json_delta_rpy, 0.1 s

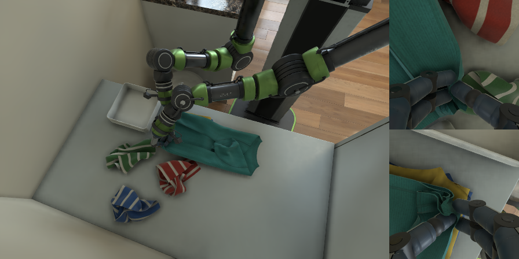R 404 -405 63, 0 0 -100, -87 -50 0, 0, tips 0 -7 144, 12 7 147, -12 7 147. L 552 -369 62, 27 -12 -95, 88 -37 30, 0, tips 0 5 141, 12 -7 144, -12 -8 145. Base. Camera 709 -109 831, -32 -20 -93, -43 90 -5

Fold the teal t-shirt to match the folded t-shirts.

{"right": {"position": {"x": 0.1, "y": -0.5, "z": -0.9}}, "left": {"position": {"x": -0.1, "y": -0.5, "z": -0.5}, "rotation": {"roll": -0.1, "pitch": -0.2, "yaw": 0.1}}}
